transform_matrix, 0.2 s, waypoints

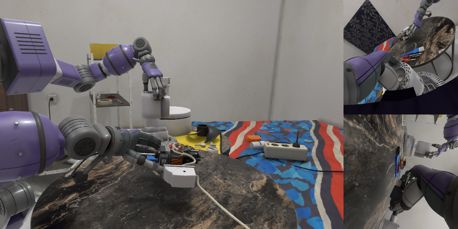R 575 324 119, 64 63 -44, -70 72 1, 76, tips 19 4 125, 21 95 126, 4 95 125, -13 94 122. L 280 612 219, 3 0 -100, -93 37 -3, 79, tips 16 0 125, 21 -94 125, 3 -95 125, -13 -90 121. Camera 960 -124 375, -60 77 -23, 79 62 2
right matrix: -0.323 -0.698 0.639 0.575 -0.306 0.716 0.627 0.324 -0.896 0.007 -0.445 0.119; gripper: 0.076; thumb: 0.019 0.004 0.125; index: 0.021 0.095 0.126; middle: 0.004 0.095 0.125; ring: -0.013 0.094 0.122
left matrix: -0.367 -0.930 0.033 0.280 -0.930 0.367 0.002 0.612 -0.014 -0.030 -0.999 0.219; gripper: 0.079; thumb: 0.016 0.000 0.125; index: 0.021 -0.094 0.125; middle: 0.003 -0.095 0.125; ring: -0.013 -0.090 0.121

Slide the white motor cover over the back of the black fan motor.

right matrix: -0.327 -0.699 0.636 0.574 -0.307 0.715 0.628 0.321 -0.894 0.010 -0.448 0.127; gripper: 0.062; thumb: 0.018 0.063 0.106; index: 0.020 0.058 0.123; middle: 0.004 0.074 0.123; ring: -0.012 0.085 0.122
left matrix: -0.366 -0.930 0.033 0.282 -0.930 0.367 0.001 0.611 -0.013 -0.030 -0.999 0.229; gripper: 0.065; thumb: 0.018 -0.060 0.110; index: 0.020 -0.056 0.121; middle: 0.004 -0.073 0.122; ring: -0.012 -0.080 0.121
